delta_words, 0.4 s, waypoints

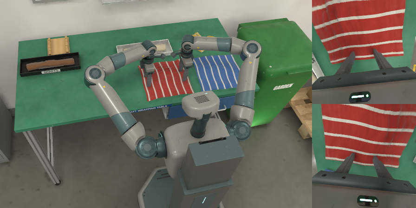R 230 1319 1236, 0 100 0, -24 0 97, 71. L 11 1319 1180, 0 100 0, 24 0 -97, 70. Base. Camera 2195, 4 80 60, 100 -5 0

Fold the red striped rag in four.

R down 7 L down 7 B500500500
